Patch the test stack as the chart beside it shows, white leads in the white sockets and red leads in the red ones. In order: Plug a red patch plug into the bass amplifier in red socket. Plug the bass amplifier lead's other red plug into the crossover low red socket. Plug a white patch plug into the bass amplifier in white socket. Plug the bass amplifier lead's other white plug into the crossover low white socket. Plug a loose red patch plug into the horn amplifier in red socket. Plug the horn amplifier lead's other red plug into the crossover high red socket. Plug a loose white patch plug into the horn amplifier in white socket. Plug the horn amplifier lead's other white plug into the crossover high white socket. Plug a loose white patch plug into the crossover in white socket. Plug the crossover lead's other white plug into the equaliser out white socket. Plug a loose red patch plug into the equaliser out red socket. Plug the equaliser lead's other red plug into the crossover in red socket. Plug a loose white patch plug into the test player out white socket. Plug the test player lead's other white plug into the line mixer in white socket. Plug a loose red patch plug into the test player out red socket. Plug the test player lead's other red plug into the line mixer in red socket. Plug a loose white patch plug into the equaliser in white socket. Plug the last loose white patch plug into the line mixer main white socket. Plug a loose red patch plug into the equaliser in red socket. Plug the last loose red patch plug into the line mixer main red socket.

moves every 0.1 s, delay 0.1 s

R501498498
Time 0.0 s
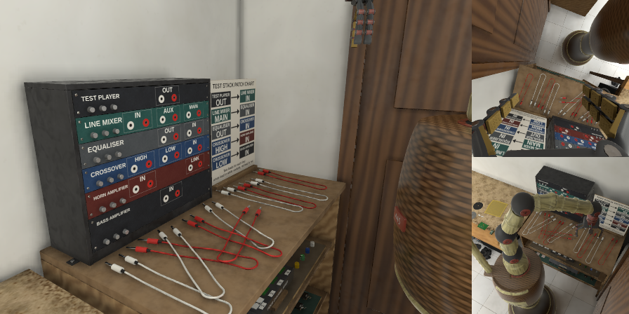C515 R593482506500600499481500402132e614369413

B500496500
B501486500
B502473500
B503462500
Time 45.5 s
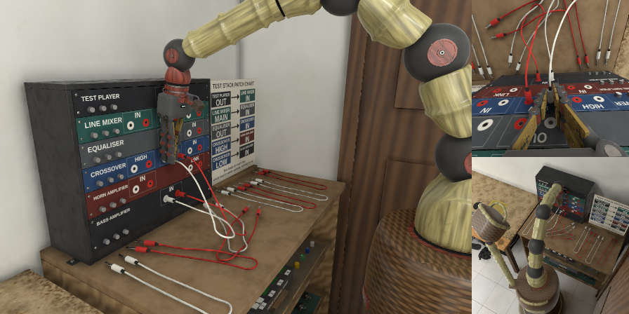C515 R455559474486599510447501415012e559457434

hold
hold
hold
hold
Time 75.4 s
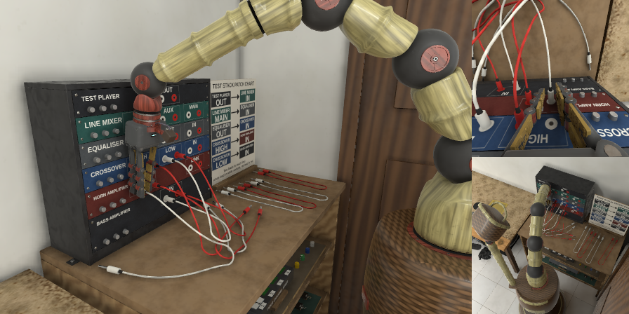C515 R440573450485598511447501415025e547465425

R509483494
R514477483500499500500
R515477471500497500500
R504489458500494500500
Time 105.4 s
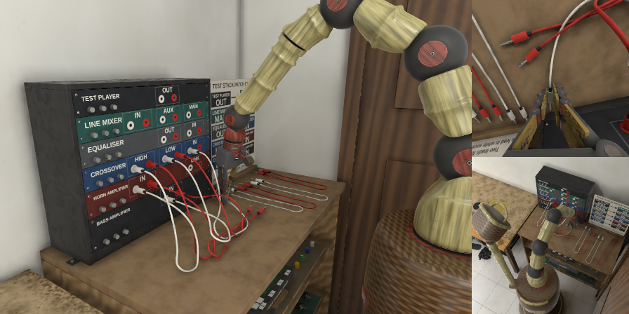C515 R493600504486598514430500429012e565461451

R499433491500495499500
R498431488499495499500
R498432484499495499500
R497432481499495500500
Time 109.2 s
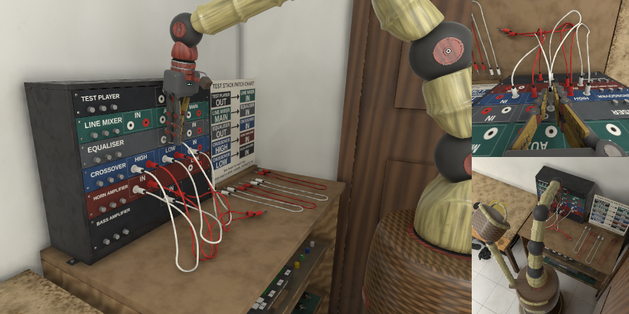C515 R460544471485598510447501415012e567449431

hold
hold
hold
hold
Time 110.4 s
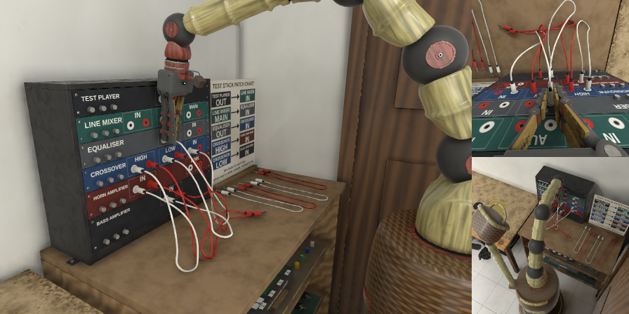C515 R456544473487599509447501415012e561453434

R491497506
R494497504
R498498502
hold
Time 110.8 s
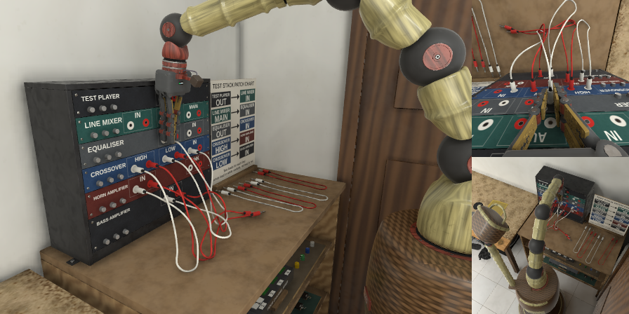C515 R455544474488599509447501415012e559455434

hold
R500498501
R501499500501500503512
R502499500
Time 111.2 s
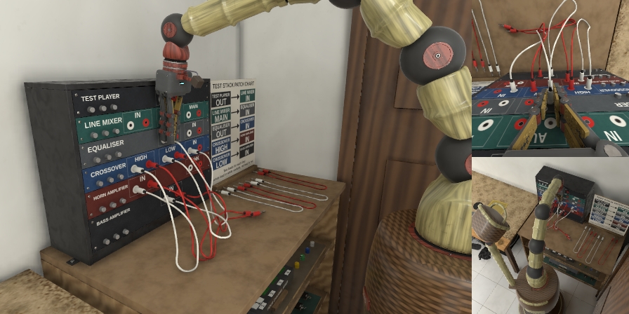C515 R455544474487599509447501415012e561453434

hold
R501498500501500501500
hold
R503497499
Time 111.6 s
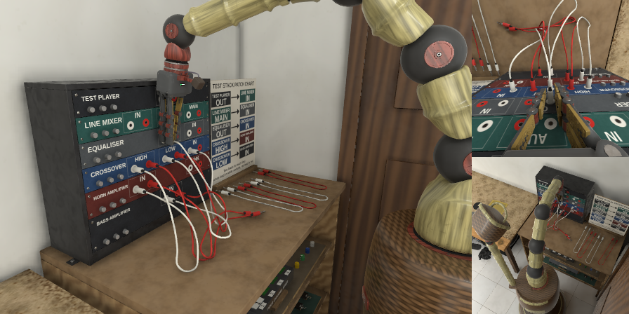C515 R455544474485598510447501415023e562452433

R504497499
R507490497
R513482495500502500500
R529477493499510499500
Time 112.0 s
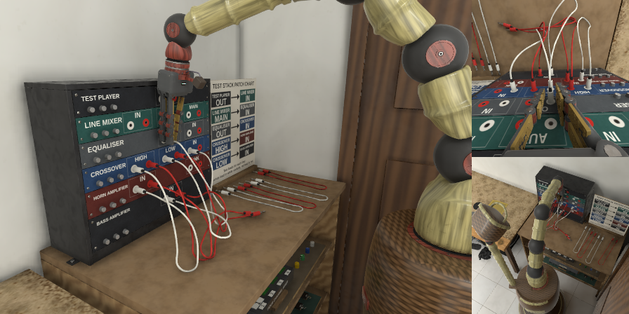C515 R456543473485598510447501415024e564451432

R545480495498519498500
R557493502496529497500
R561509511495536496500
R560525516493540495500
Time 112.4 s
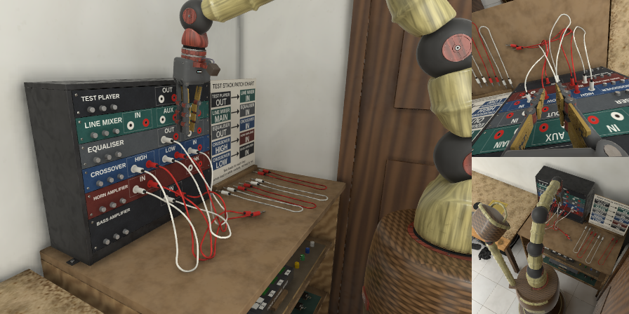C515 R472536472489599511429500429025e575444429

R556532518493540496500
R552539517493540497500
R548543516493540498500
R543549514493540499500
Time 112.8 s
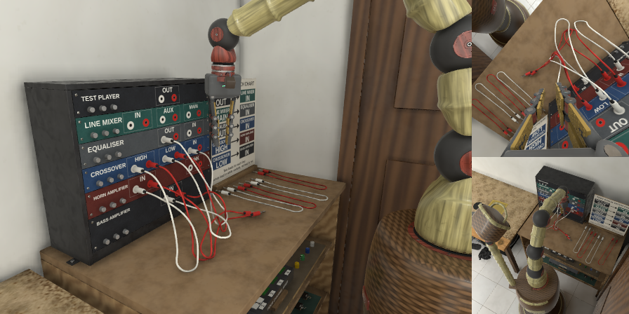C515 R494549478498600505403499477024e583442432

R536552512494540500500
R529556510494540501500
R522558507494537502500
R515553505496528502500
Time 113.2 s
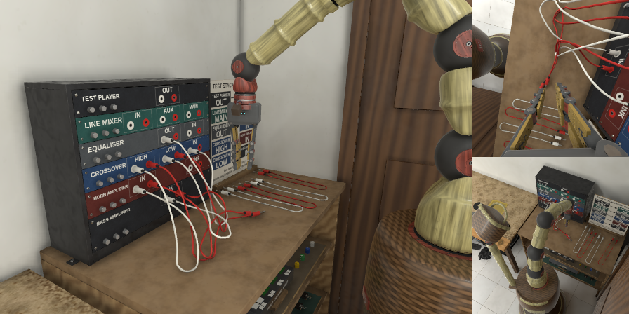C515 R508570484499600496405500532024e584445438

R509542502498518501500
R504529500500509501500
R502520499
R501509499
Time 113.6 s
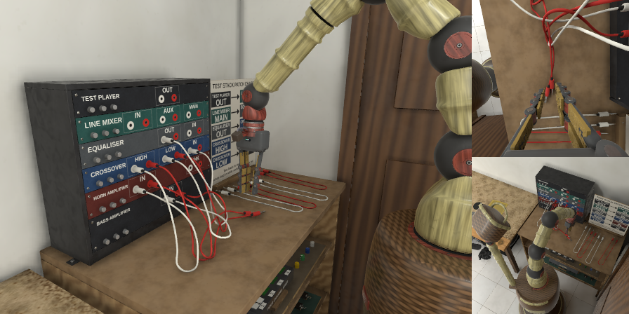C515 R513589485495600492419501559024e579450444

hold
hold
hold
hold
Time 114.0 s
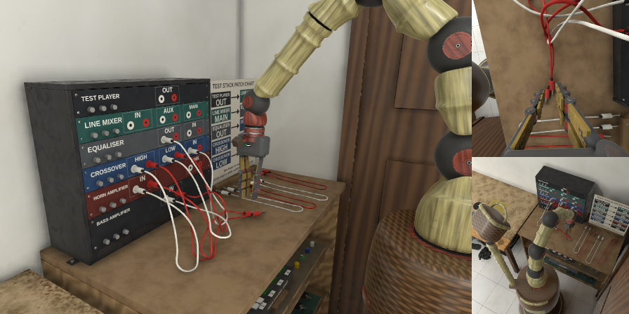C515 R513591485495600493419500559025e578451445

hold
R501498498
Re493498504
hold
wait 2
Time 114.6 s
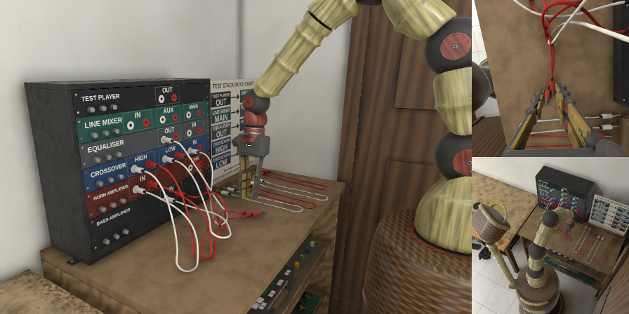C515 R513591485495600493419500559024e578450445

R497506497499499500495
R493515494499498501500
R492523494498498501500
R493523495
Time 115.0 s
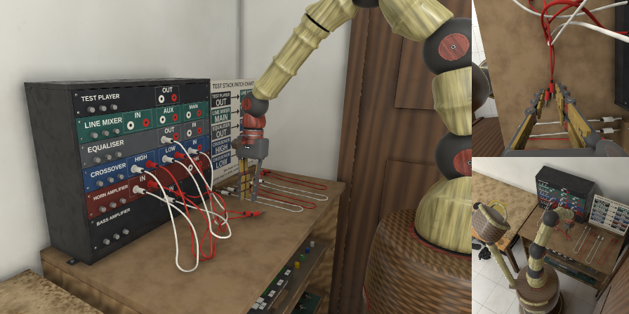C515 R511594484495600492418500558024e576452446

R497520497
R500517498
R501511499
R501507499
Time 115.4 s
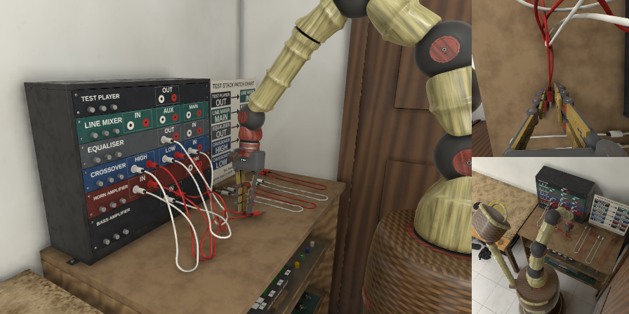C515 R509603483494599490418501557020e571456449

hold
hold
hold
R501498499500500500480
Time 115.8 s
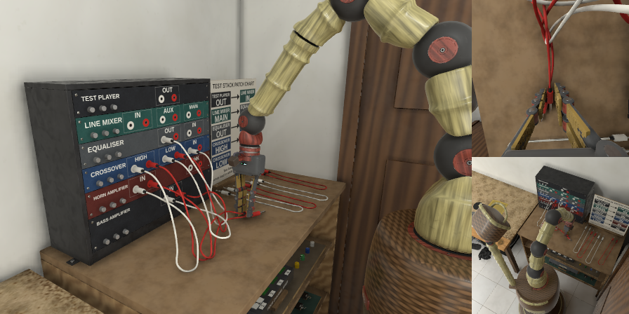C515 R509605483494599491418501557019e570458450

hold
hold
hold
hold
hold
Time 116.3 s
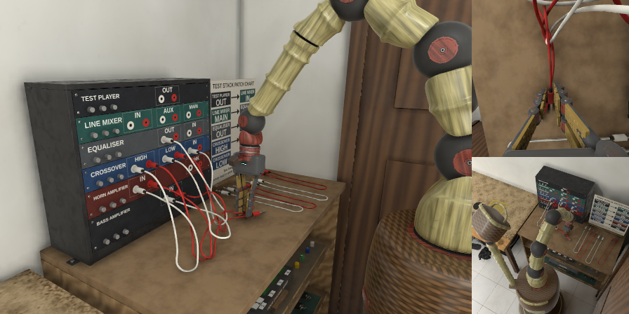C515 R509605483494599490418501557013e570458450

hold
hold
hold
hold
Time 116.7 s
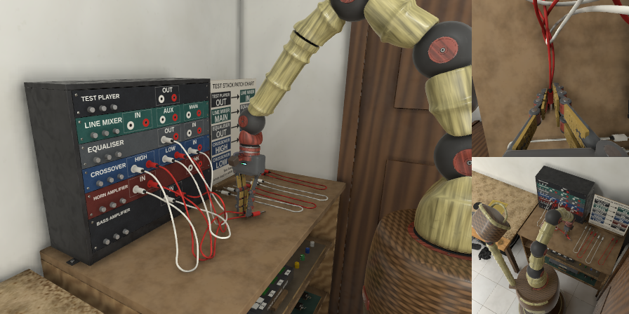C515 R509605483494599490418501557012e570458450

hold
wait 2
R501496499
R501487499500498500500
R501474498501494500500
